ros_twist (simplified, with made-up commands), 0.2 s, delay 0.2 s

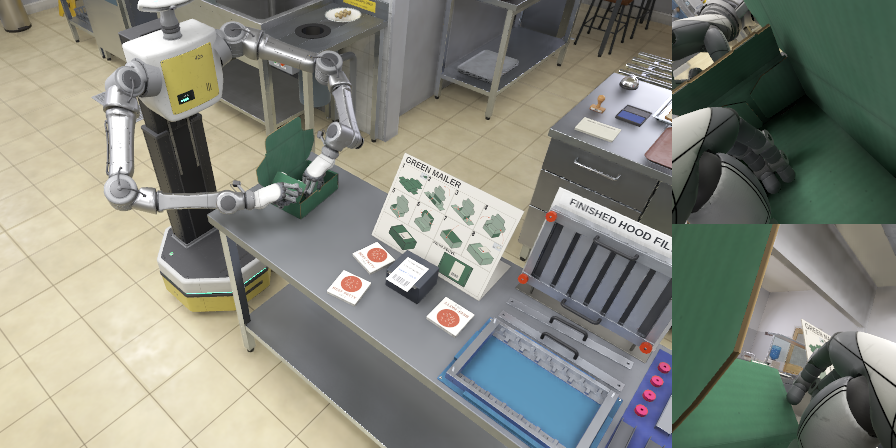R 674 -31 79, 25 72 -65, 58 43 69, 29, tips 15 19 122, 16 83 123, 7 47 80, -11 43 71. L 633 98 18, -8 -1 -100, -1 100 -1, 44, tips 14 -21 134, 25 -81 135, 7 -80 135, -11 -82 131. Base. Camera 1723 -945 1245, -50 54 -68, 73 68 -1

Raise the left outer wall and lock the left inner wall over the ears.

right_twist: {linear: {x: -0.017, y: 0.016, z: -0.010}, angular: {x: -0.45, y: -0.05, z: 0.57}}
right_gripper: {position: 0.029}
right_thumb: {thumb_x: 0.000, thumb_y: 0.000, thumb_z: 0.000}
right_index: {index_x: 0.000, index_y: 0.000, index_z: 0.000}
right_middle: {middle_x: 0.000, middle_y: 0.000, middle_z: 0.000}
right_ring: {ring_x: 0.000, ring_y: 0.000, ring_z: 0.000}
left_twist: {linear: {x: 0.001, y: 0.002, z: -0.001}, angular: {x: 0.00, y: 0.00, z: 0.00}}
left_gripper: {position: 0.040}
left_thumb: {thumb_x: 0.012, thumb_y: -0.091, thumb_z: -0.008}
left_index: {index_x: 0.000, index_y: 0.025, index_z: -0.005}
left_middle: {middle_x: -0.001, middle_y: 0.084, middle_z: -0.017}
left_ring: {ring_x: 0.000, ring_y: 0.000, ring_z: 0.000}
cmd_vel: {linear: {x: 0.000, y: 0.000}, angular: {z: 0.00}}
